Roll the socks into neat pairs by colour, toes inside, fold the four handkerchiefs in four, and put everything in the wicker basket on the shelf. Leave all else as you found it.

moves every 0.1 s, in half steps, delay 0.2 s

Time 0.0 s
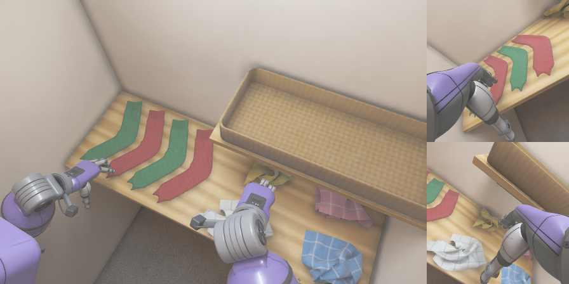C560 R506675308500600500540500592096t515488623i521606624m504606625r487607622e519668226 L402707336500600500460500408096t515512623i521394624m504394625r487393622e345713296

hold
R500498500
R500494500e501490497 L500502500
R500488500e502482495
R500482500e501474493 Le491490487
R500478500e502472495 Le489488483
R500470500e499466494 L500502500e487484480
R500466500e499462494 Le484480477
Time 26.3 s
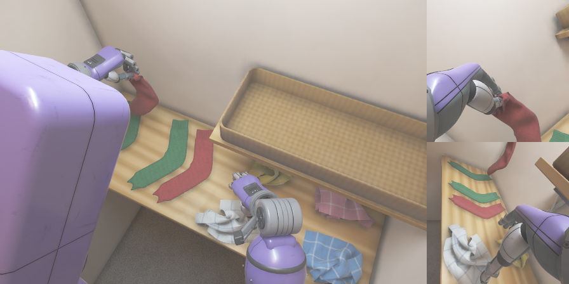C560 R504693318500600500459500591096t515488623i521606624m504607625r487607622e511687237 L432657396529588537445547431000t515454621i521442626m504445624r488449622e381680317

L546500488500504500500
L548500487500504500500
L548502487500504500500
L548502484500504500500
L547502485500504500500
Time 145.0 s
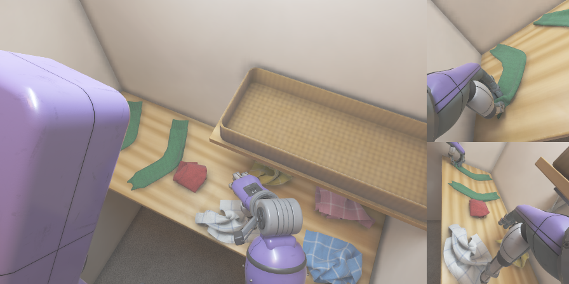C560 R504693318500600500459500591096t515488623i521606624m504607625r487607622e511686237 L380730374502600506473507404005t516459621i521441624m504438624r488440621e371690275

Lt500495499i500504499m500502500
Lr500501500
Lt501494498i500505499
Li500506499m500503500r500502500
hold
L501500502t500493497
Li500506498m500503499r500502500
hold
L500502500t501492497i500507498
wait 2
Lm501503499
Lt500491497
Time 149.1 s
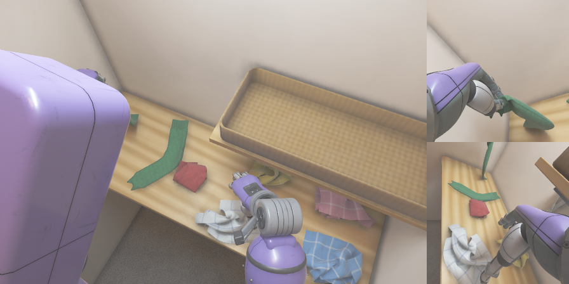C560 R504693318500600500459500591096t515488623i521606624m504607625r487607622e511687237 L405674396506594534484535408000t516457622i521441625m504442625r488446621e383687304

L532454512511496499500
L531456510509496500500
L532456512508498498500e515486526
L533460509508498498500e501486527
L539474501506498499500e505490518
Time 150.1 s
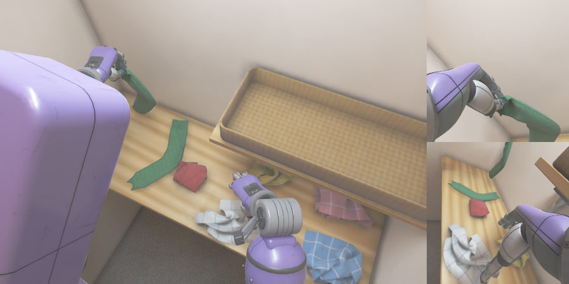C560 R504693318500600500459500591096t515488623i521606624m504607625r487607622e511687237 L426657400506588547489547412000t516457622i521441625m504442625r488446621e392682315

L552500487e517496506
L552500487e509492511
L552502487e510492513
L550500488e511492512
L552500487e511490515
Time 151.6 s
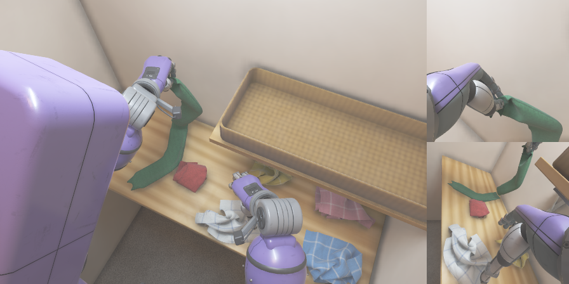C560 R504693318500600500459500591096t515488623i521606624m504607625r487607622e511686237 L458659392506588547489547412000t516457622i521441625m504442625r488446621e401677322

hold
hold
hold
hold
hold
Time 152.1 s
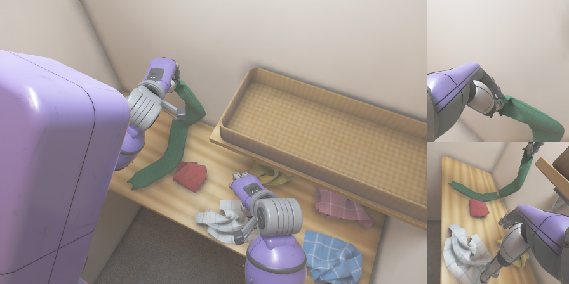C560 R504693318500600500459500591096t515488623i521606624m504607625r487607622e511687237 L460660392506588547489547412000t516457622i521441625m504442625r488446621e400676323

hold
hold
hold
hold
hold
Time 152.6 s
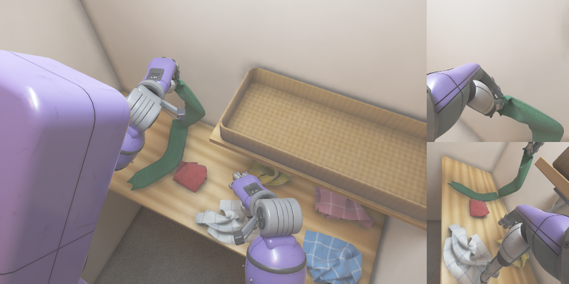C560 R504693318500600500459500591096t515488623i521606624m504607625r487607622e511687237 L460660392506588547489547412000t516457622i521441625m504442625r488446621e400676323

hold
hold
hold
hold
hold
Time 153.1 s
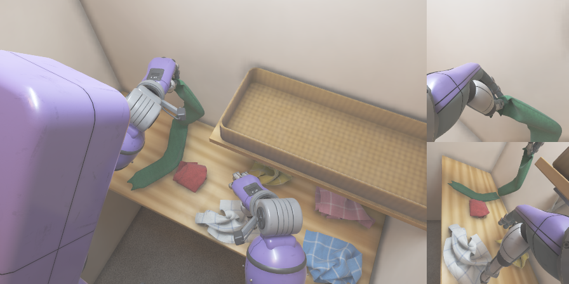C560 R504693318500600500459500591096t515488623i521606624m504607625r487607622e511687237 L460660392506588547489547412000t516457622i521441625m504442625r488446621e400676323

hold
L496506509
L492512518
L488516523
L488516523
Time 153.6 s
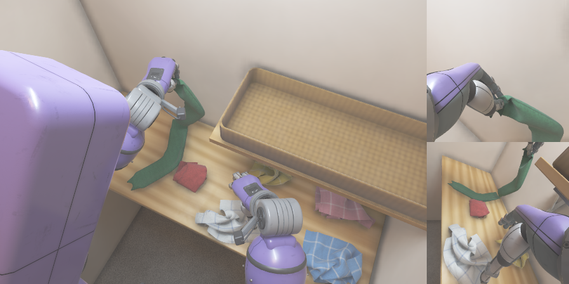C560 R504693318500600500459500591096t515488623i521606624m504607625r487607622e511687237 L459661394506588546489547412000t516457622i521441625m504442625r488446621e399676323

L489516522
L490516519
L492518502498500501500
L494520485497502502500
L494520473496502500500
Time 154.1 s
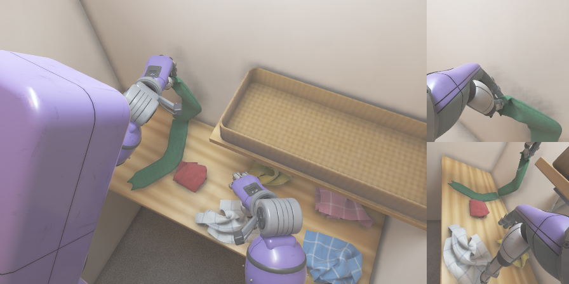C560 R504693318500600500459500591096t515488623i521606624m504607625r487607622e511687237 L456665398506589546488546412000t516457622i521441625m504442625r488446621e397677323

L493522472496502500500
L494522473496502500500
L494522473496504500500
L496522472494504501500
L496522472494502501500
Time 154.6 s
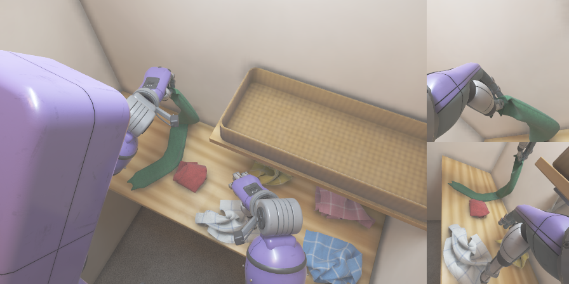C560 R504693318500600500459500591096t515488623i521606624m504607625r487607622e511687237 L455670392506590543487543411000t516457622i521441625m504442625r488446621e394679319

L495526471494502501500
L492530470494502501500
L489534469492504502500e475510480
L489532469492504502500e476508482
L489534469492504502500
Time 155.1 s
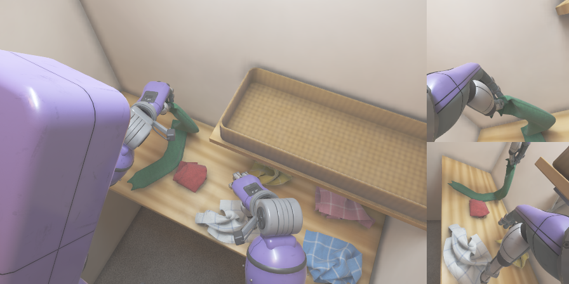C560 R504693318500600500459500591096t515488623i521606624m504607625r487607622e511686237 L453677384507593537483538409000t516457622i521441625m504442625r488446621e390683313

L491534468491502500500
L491532468491502500500
L489532469494504501500
L489532469494504501500
L490534471492504502500
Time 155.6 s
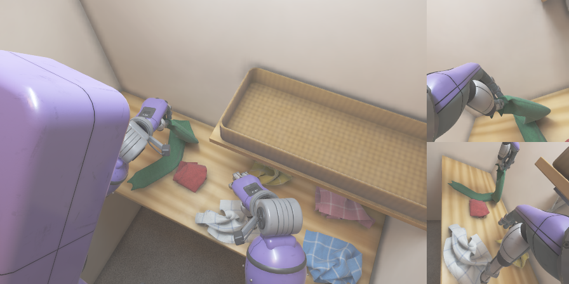C560 R504693318500600500459500591096t515488623i521606624m504607625r487607622e511686237 L451685376507595531481532407000t516457622i521441625m504442625r488446621e385685308

L490532471492504502500
L490532471492502502500
L494520481
hold
hold
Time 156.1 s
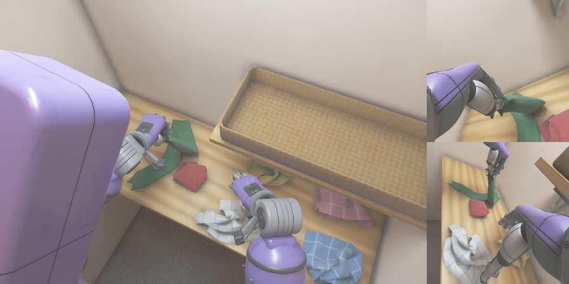C560 R504693318500600500459500591096t515488623i521606624m504607625r487607622e511686237 L448694368506597525478526406000t516457622i521441625m504443625r488446621e380687301

hold
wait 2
L485506497498502501500
L469512494497504502500
L459516493496504500500
L462514494496504500500e454490492
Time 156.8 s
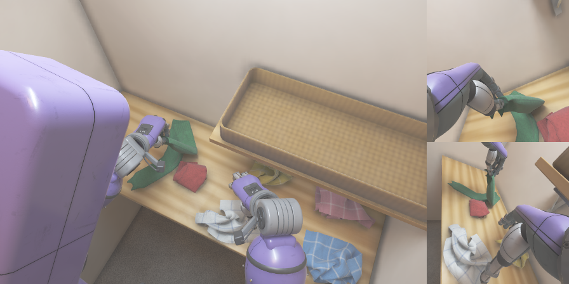C560 R504693318500600500459500591096t515488623i521606624m504607625r487607622e511686237 L446694368505597524477525406000t516457622i521441625m504443625r488446621e377687300

L462514494496504500500
L464514493497504502500
L470520492495502503500
L478524489494502501500
L481526488494502501500
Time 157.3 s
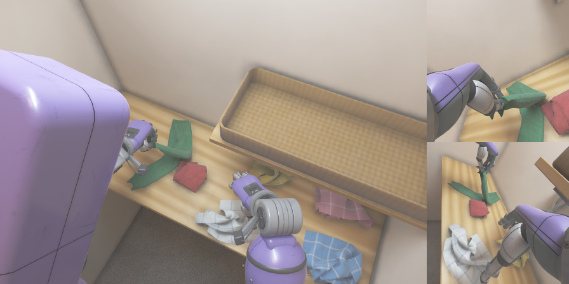C560 R504693318500600500459500591096t515488623i521606624m504607625r487607622e511686237 L437698366505598520473521406000t516457622i521441625m504443625r488446621e366685297

L480526486497502502500
L482526485497502502500
L483526487496502500500
L482526489496502500500
L481526488494502501500
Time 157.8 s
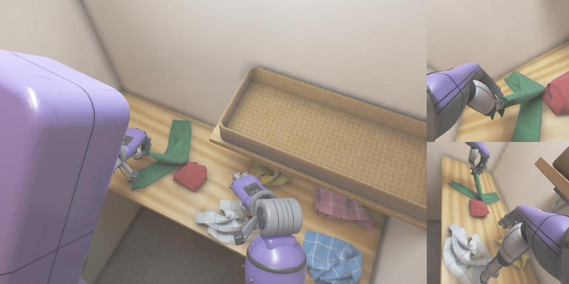C560 R504693318500600500459500591096t515488623i521606624m504607625r487607622e511686237 L432704362505599516472517406000t516457622i521441625m504443625r488446621e362684293

L489516493497502502500
hold
L500500500
hold
L499502498
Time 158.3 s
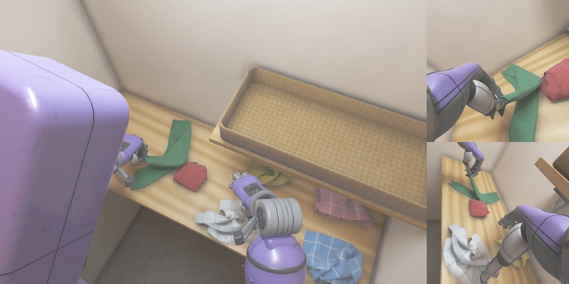C560 R504693318500600500459500591096t515488623i521606624m504607625r487607622e511686237 L429709360504599513470514406000t516457622i521441625m504443625r488446621e358683291

L494512494498500501500
L490524490496498500500
L488532486496498500500
L488532486496498500500
L487532485497498502500
L488530486497498502500
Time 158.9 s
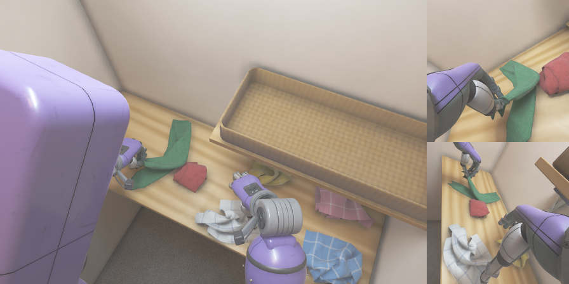C560 R504693318500600500459500591096t515488623i521606624m504607625r487607622e511686237 L427714358504599511471511405000t516457622i521442625m504443625r488446621e356682287

L490530487497498502500
L493526492
L495526491497498499500
L495526491
L495526491498498501500e496498493
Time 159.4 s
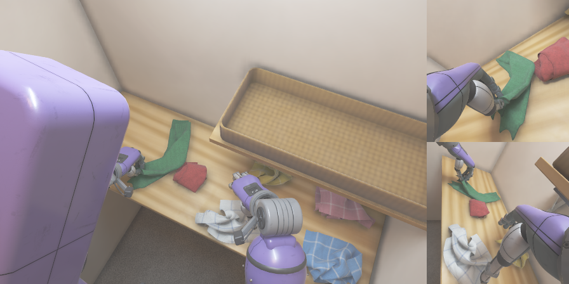C560 R504693318500600500459500591096t515488623i521606624m504607625r487607622e511686237 L424721355502600508472509404000t516457622i521442625m504443625r488446621e355682283

L496526493
L498520497
L502514499
L501510502
L501510502
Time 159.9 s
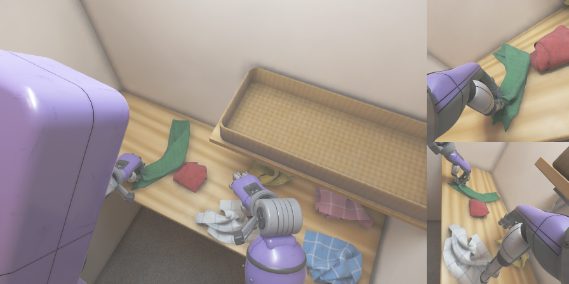C560 R504693318500600500459500591096t515488623i521606624m504607625r487607622e511686237 L424727353502600507473507404000t516457622i521442625m504443625r488446621e355682282

hold
hold
hold
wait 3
Lt500491497i500508497m500503499
Lt500498500i500504499m500501500r499497500
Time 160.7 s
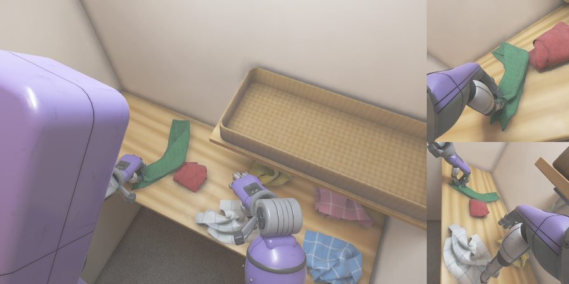C560 R504693318500600500459500591096t515488623i521606624m504607625r487607622e511686237 L424729353502600507473507404000t516457622i521442625m504443625r488446621e355683281

Lt499508502i500498500m500497501r499493500
L499500498t499511502i500497500m500496500r500492500
Lt499512501i500496500m500495500
Lt499507501m500497500
Lt500502500m500499500
hold
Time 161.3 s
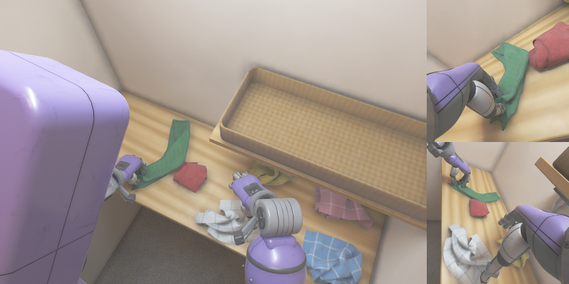C560 R504693318500600500459500591096t515488623i521606624m504607625r487607622e511686237 L424729353502600507473507404016t515469624i521438625m504438625r488438621e355682281

Lt500501500i500498500m500498500r500497500
Lt500502500
Lt500505500i500495500m500496500r500495500
Lt500504500
L499500498
Lm500499500
Lt500503500i500498500m500497500r500497500
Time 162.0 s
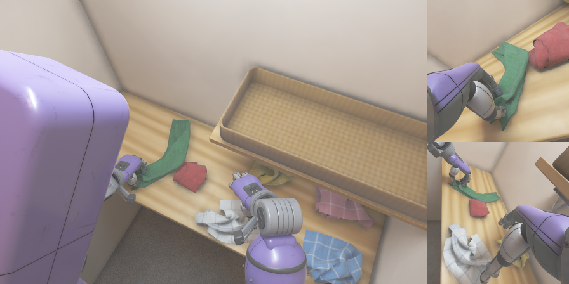C560 R504693318500600500459500591096t515488623i521606624m504607625r487607622e511686237 L424729353502600507473507404024t515473624i521433625m504434625r488433621e355682281

hold
Lt500502500
hold
Lt500503500i500497500m500497500r500498500
hold
Lr500498500
